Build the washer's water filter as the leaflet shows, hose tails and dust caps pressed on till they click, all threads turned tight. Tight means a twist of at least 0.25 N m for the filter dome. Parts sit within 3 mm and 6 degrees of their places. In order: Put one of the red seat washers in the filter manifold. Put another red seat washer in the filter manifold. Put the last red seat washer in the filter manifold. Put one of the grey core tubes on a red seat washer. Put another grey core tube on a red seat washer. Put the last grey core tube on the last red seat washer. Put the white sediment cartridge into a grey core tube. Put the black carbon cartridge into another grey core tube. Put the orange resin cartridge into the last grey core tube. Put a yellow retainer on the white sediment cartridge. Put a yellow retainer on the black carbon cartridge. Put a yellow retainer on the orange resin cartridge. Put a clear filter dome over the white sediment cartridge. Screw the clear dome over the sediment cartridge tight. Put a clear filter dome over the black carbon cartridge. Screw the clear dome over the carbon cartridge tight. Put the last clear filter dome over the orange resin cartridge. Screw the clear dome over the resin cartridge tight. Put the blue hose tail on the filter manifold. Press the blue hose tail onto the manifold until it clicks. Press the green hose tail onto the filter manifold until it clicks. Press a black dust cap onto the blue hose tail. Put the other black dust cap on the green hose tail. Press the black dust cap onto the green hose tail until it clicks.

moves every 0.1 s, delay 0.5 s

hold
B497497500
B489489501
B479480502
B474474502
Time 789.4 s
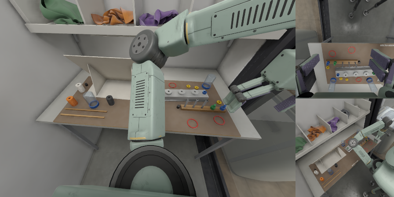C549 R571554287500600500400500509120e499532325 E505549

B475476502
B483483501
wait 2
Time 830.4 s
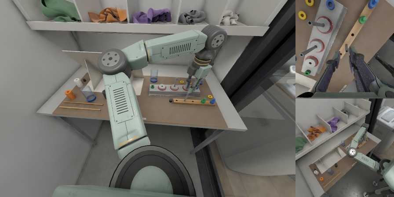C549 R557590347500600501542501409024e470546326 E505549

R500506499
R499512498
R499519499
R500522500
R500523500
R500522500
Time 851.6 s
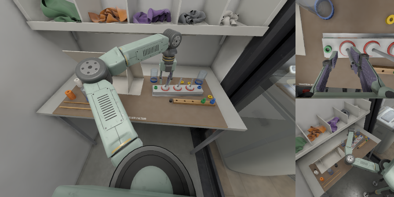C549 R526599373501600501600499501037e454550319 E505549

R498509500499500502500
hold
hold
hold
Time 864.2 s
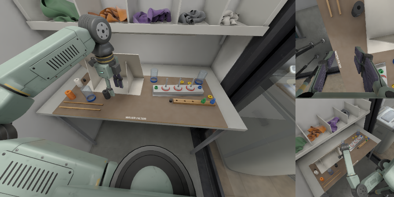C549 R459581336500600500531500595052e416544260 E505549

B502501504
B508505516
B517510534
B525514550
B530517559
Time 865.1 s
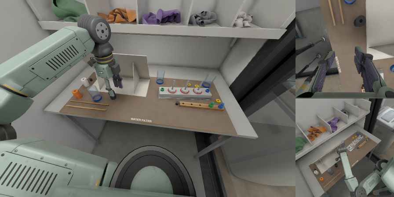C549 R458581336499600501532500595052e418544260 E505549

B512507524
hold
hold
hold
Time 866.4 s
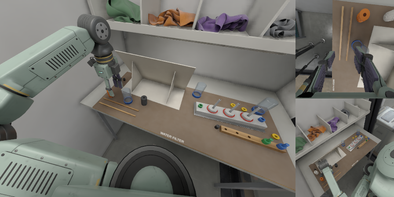C549 R458581336500600500532500595052e416544260 E505549

E425495
hold
hold
hold
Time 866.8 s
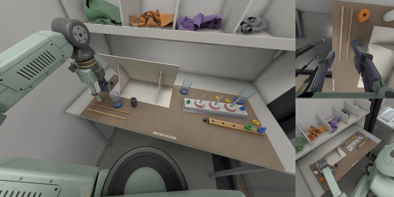C549 R439581327500600500513500599052e412544244 E494548

hold
hold
hold
hold
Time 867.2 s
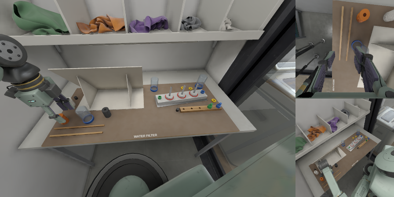C548 R412581304500600500483500599052e411545217 E477547

R492502504500500499500
R482504509500501498500
R468508515501501496500
R458510519501501494500
R453511522501501494500e493502526
R452512524501501494500e494499530
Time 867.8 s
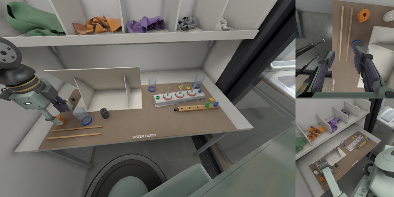C548 R411581303500600500482500598052e411545216 E476547

R453512527502502494500
R456514533502502494500
R465516540501502493500
R475516546501503493500
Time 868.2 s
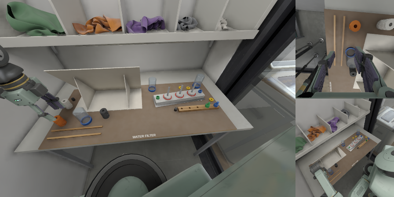C548 R396585310508600501483500599052e408548223 E476547

R488515546501503494500
R498512543501503495500
R503509532501502497500
R504505520501501498500
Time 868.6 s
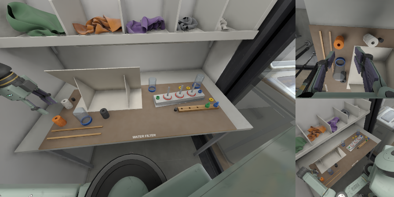C548 R377591323518598502486500599052e404551239 E476547

R502502510
hold
hold
hold
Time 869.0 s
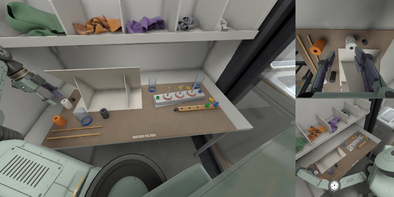C548 R373596341529596502490501600052e406556265 E476547

R500505500
R501512500
R500519500
R500522500
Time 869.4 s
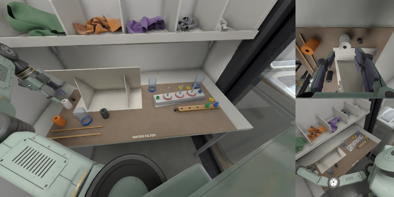C548 R374598345530595502491500600052e407557272 E476547

R500523500
R500521500
R500517500
R500511500500500500479
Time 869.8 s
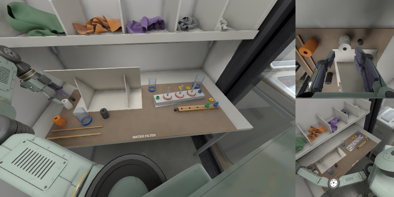C548 R374601345529596503491500600052e407558271 E476547

R500506500
hold
hold
hold
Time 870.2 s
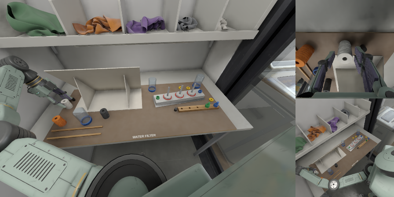C548 R374610345530595503491500600052e405563269 E476547

hold
R499491498
R498481493500500501494
R496471481500499502500
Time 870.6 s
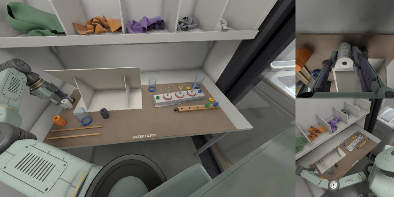C548 R374613345530595503491500600037e405565268 E476547

R496466468500498503500
R501464462500498503500e498475457
R510464460500498502500e501471453
R526469468499498501500
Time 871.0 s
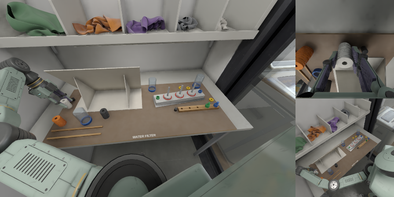C548 R374610344529596503491500600036e405564268 E476547

R539474479
R548480490
R553483497500501498500
R555487502500501497500
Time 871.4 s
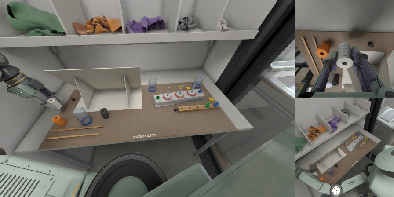C548 R373596331524597504488499599036e404556255 E476547

R555489505500501497500
R556491507500501497500e500500499
R557492508500500497500
R556494508500500497500
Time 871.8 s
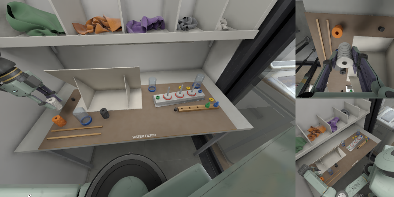C548 R390585323523597503487500599036e406546239 E476547

R557494508
R556495506
R557496506e500498512
R557497505501501498500e498503516
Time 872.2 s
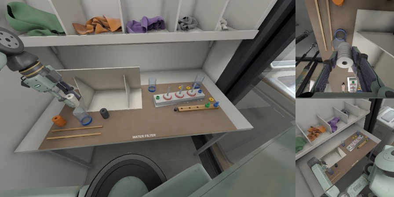C548 R414581325526597503488500599036e407543235 E476547

R557497505e496508522
R556497505500500499500e499503525
R555498506e500503530
R556497506e502502534
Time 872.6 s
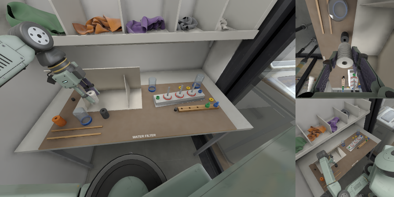C548 R437579327527596503488500599036e408540237 E476547

R556497507501500499500e506497536
R555497508e507500540
R554497509e511497543
R555498511e517489541
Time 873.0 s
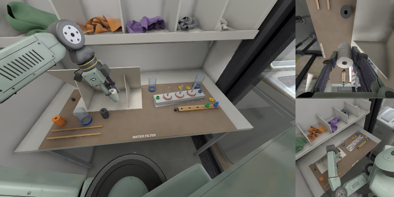C548 R462577329527596504488500599036e408540246 E476547

R554498512e522485540
R555498515e523496548
R552499517e526498547
R552500519e530495544
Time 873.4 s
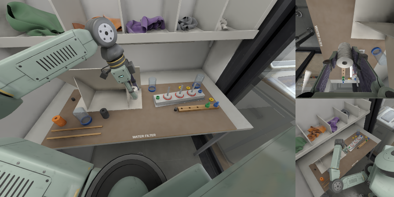C548 R486576332528596504488499599036e410540261 E476547

R551499520501501499500e532502545
R551499522e536503544
R550501523500500499500e539498538
R550500524500500499500e542497534
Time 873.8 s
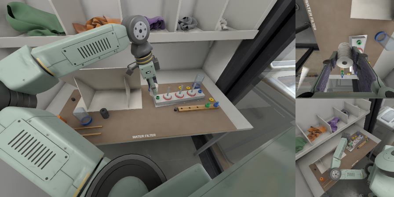C548 R509575338528596504488499599036e419536281 E476547

R550499524e544507536
R550499524e546510534
R550500524e548505528
R550503525501501500500
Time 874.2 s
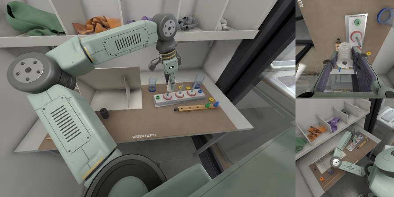C548 R531575346528596503489500599036e434536300 E476547

R549506525
R543509522501500499500
R538511519
R526511515
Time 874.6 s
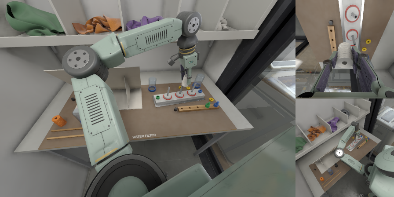C548 R553575356529596503490500599036e453537316 E476547

R515508510
R506504506
R502501502
hold
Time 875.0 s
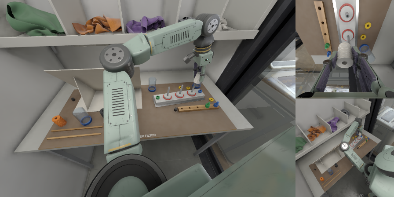C548 R573578365529596502490501600036e474539324 E476547

hold
hold
R492500500
R486501499
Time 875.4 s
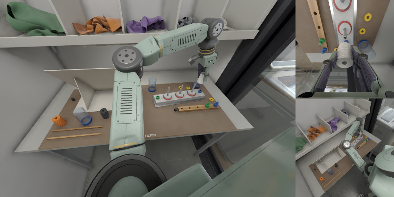C548 R580581368529596503490500600036e483541326 E476547

R483503499
R485507499499501500500
R491510499
R497513499
R500520500
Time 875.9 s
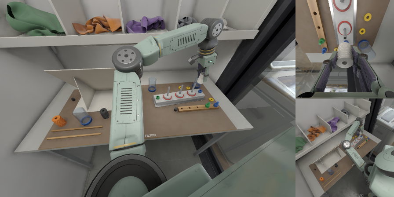C548 R578581368529596503490500600036e482541326 E476547

R500527500
R500530500
R500529500
R500523500
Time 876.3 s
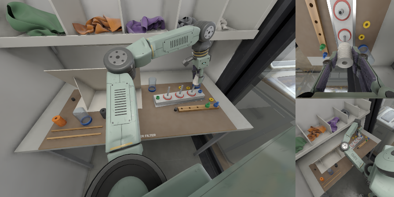C548 R573584368530595502491500600036e476542326 E476547

R500516500
R500508500
hold
hold
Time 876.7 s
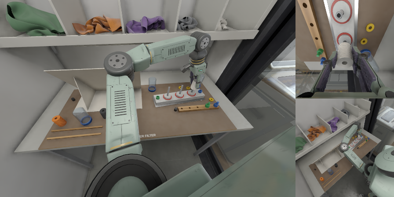C548 R573595368529596502491500600036e474546327 E476547

R500502500500500500514
R500501500
hold
hold
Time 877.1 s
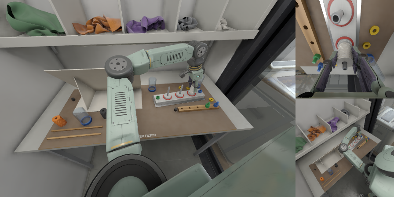C548 R573601368530596503491500600036e473549328 E476547

hold
hold
hold
hold
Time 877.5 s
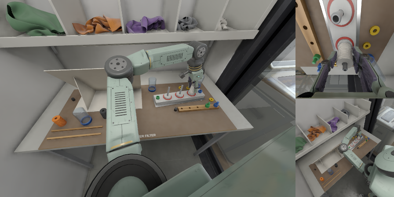C548 R573602368530596503491500600045e473549328 E476547

R500492500e501500500
R500482500
R500470500
R498462499
R491465495500500501500
R480474490500500502500
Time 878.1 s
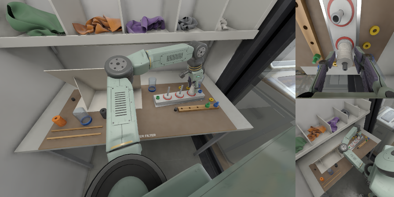C548 R573601368529596502491500600050e473549328 E476547

R467485483499500503500
R457494477499500503503
R452500475499500503500e456497482
R451502475499500503500e456499480
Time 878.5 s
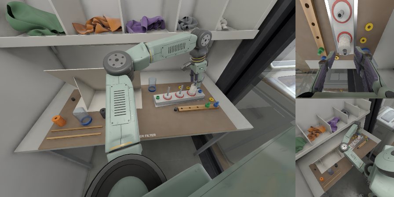C548 R572588368530596503491500600050e474545326 E476547

R451502475499500504500e458499478
R452501475499500504500
R451502475499500504500
R451502475499500504500
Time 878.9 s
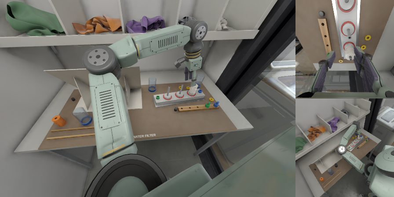C548 R557582360526597503491500600052e463539321 E476547

R451502475499500503500e464505469
R451503476499500503500e465508468
R450505477499500504500e466509466
R451505478499500504500e470509465
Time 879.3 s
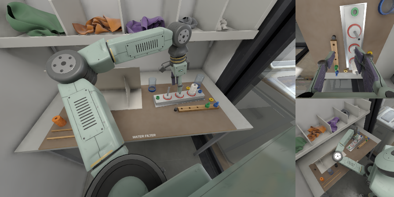C548 R536583349521598503490499600053e445538311 E476547

R450505479499500504500e471511463
R449506481499500503500
R449507486499500503500
R447508489498500504500
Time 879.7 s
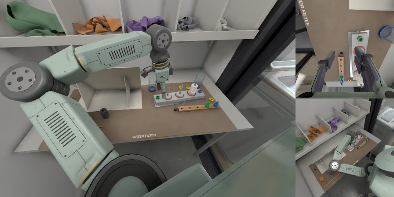C548 R515584339517599503490499600053e428540297 E476547

R447509491498501504500
R448510493499501504500e487503459
R446510495500500504500e490500458
R447510496500500504500
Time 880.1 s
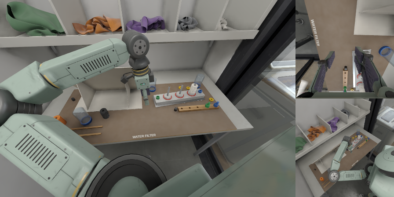C548 R494586330512599502490499599053e415544281 E476547

R448512498499500503500
R448513500499500503500e496505473
R453511502499500504500e500493476
R460510503e501495484
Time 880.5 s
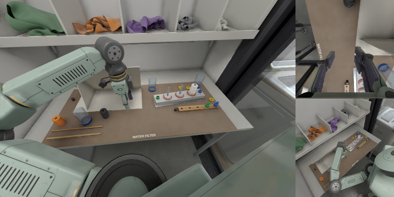C548 R471590327507600501491500600053e407549264 E476547

R471507504500500503500
R481505503
R491502502
hold
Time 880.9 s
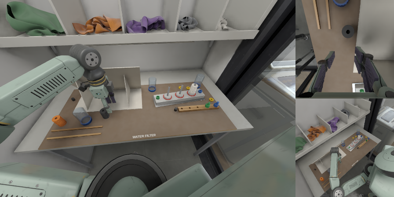C548 R449595326503600500491500600053e404552250 E476547

hold
hold
hold
hold
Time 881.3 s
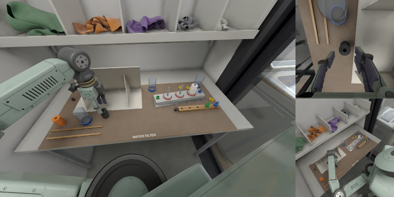C548 R437598327500600499491501600053e404551245 E476547

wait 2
R501507500
R502515499
R502522499
R500524499
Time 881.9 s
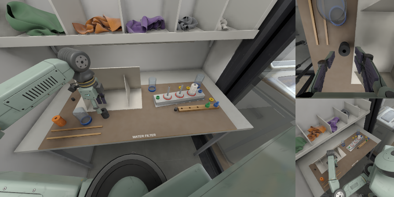C548 R437598328500600500491500600053e404551245 E476547

R500519500
R500514500500500500479
R500507500
R500502500
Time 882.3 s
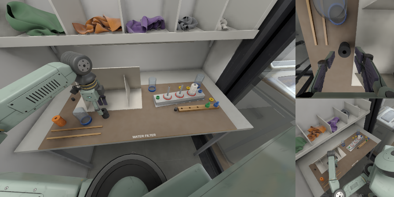C548 R438602327500600500491500600053e404552245 E476547

R500500500
hold
hold
hold
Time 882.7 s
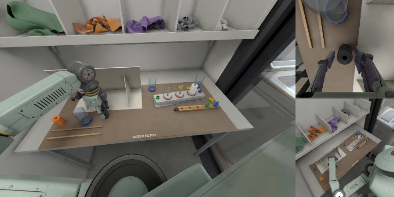C548 R438610327500600499491501600051e403556245 E476547

R500500500500500500495
hold
hold
R502492499
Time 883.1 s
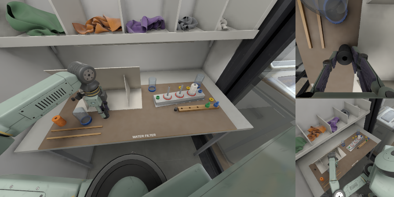C548 R438610327500600500491500600036e403556245 E476547

R506483497500501500500
R520478492501505500500
R535478487501508500500
R546481488500511500500e503490513
R551485493499512500500e504489525
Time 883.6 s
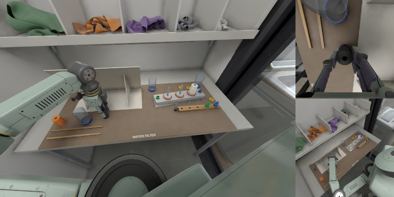C548 R438610327500600500491500600035e403556245 E476547

R553487502499513499500e507487536
R551488509499512499500e510486542
R552488512500512499500e515485547
R552488512500512500500e518484547
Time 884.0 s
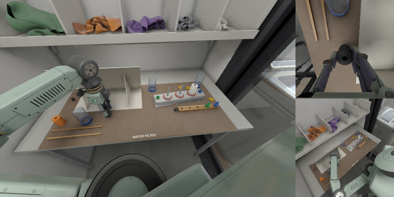C548 R446602324499600501497499600035e404551244 E476547

R552488511500513500500e521485546
R553488509501513500500e524486544
R552488510501512499500e525498549
R551488511500512499500e528505552
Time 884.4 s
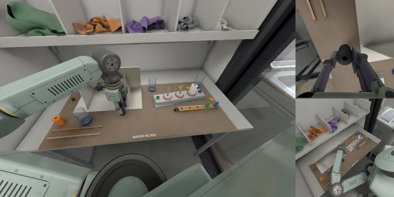C548 R468595324499600500516500599035e407546259 E476547

R550490515500513499500e533500548
R550490517500513500500e537494542
R549489520500513500500
R549490522500513499500
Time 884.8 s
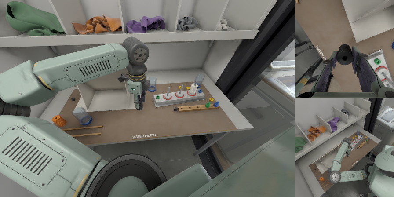C548 R491590329499600500534500594035e417539279 E476547

R548490524500513499500
R546491525501513499500
R548490526501513499500e547501527
R546492526501513499500
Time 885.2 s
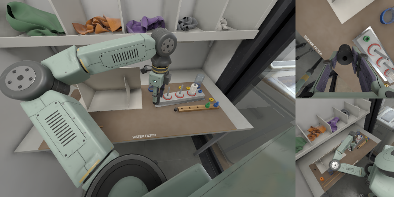C548 R513586335499600500551500586035e431538300 E476547

R542494525500512500500
R535497523501510500500
R524499517501507499500
R514501512501505499500
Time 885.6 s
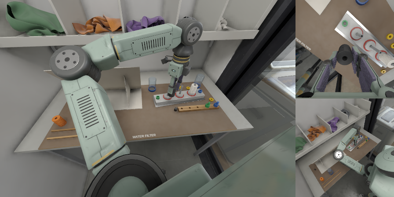C548 R534581344499600499567501574035e451536314 E476547

R506501507
hold
R500500501
hold
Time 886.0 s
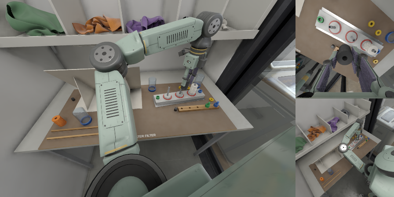C548 R552578355499600499579501561035e471537322 E476547

hold
hold
R495500506
R491501512
